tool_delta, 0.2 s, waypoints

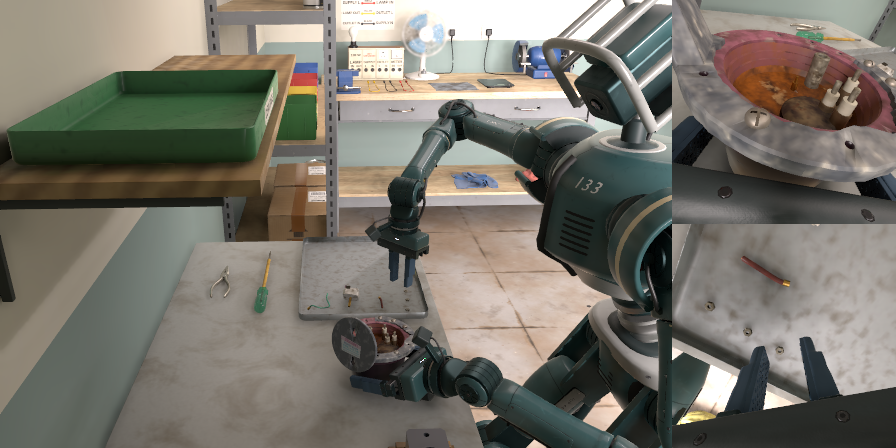R 144 662 1233, -1 100 -1, -71 0 70, 31. L 70 677 926, -73 29 61, 64 -2 77, 110. Base. Camera 703, 0 39 92, 100 1 0

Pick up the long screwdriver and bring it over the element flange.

R557569459491505470499 L499500469500500500501 B500500500
